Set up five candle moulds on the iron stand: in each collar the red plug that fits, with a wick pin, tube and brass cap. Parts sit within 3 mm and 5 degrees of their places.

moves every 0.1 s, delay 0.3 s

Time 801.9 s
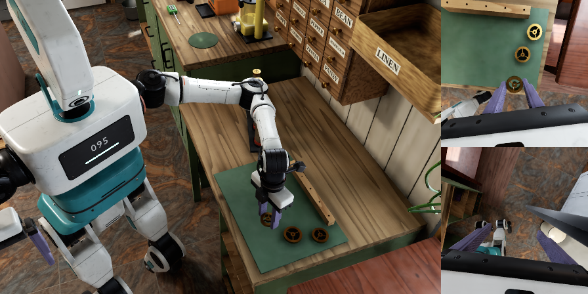C547 R392687338500600501415500448128e319634346 L531752414500600500554500416045e522692488

L503489552
L503491553
L503493553
L503494553
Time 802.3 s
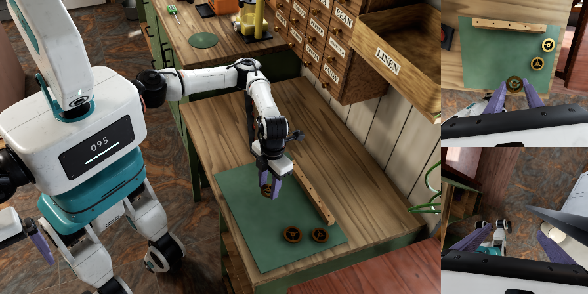C547 R392687338500600501415500448128e319634346 L532744435500600500554500416045e518686508

L503494553
L503495553
L503497553
L503498554e465489527
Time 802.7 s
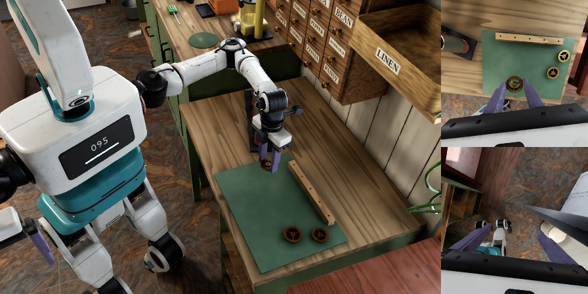C547 R392687338500600501415500448128e319634346 L534740458500600500554500416045e507679528

L503498554
L504498553
L503499554
L503498553
